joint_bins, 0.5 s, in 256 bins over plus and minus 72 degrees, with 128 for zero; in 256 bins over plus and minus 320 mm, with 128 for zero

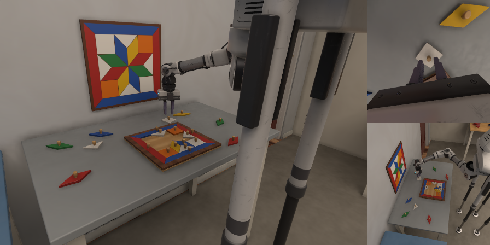R joints 53 94 -109 79 -82 73 49, 813 -156 54, 0 0 -100, -41 -91 0, 26. Torso joints 646. Base. Camera -80 493 449, 70 -60 -38, -64 -77 3

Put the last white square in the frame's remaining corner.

127 126 126 127 126 126 128 60 128 128 128 128
